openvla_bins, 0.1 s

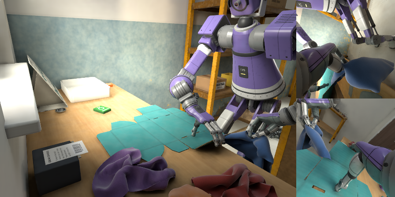R 229 160 740, 11 99 12, 52 5 -85, 96, tips 15 -22 118, 22 119 116, 4 118 118, -13 118 116. L 444 164 778, -52 81 27, 2 33 -94, 0, tips -2 -46 120, 20 -41 122, 10 -53 128, -13 -48 122. Base. Camera 1155, 2 -94 -33

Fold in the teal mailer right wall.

128 129 128 127 128 127 255 128 128 128 127 127 128 128 128 128 128 130 127 128 128 128 128 128 128 0 128 128 128 128 128 128 128 128 128 128 128 128 128 128 128
